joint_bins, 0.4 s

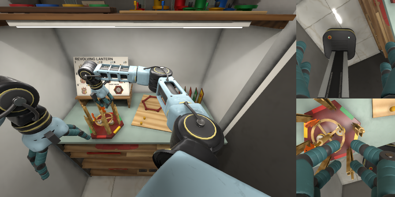R joints 89 55 -85 85 -100 97 18, 541 -352 1041, 4 -15 -99, -98 -19 -2, 14, tips 18 -15 131, 19 15 131, -19 15 131, -19 -15 131. L joints 99 2 -82 84 -81 99 -6, 404 -80 1114, 0 0 -100, 0 -100 0, 112, tips 19 66 131, 19 -66 131, -19 -66 131, -19 66 131. Torso joints 747. Base. Head -60 39. Camera 98 -77 1458, 39 -67 -63, -86 -50 0

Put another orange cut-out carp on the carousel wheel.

116 188 132 175 132 121 215 32 128 128 128 128 128 128 128 128 128 128 128 128 128 128 128 128 128 128 128 255 128 128 128 128 128 128 128 128 128 128 128 128 128 128 128 128 128 128
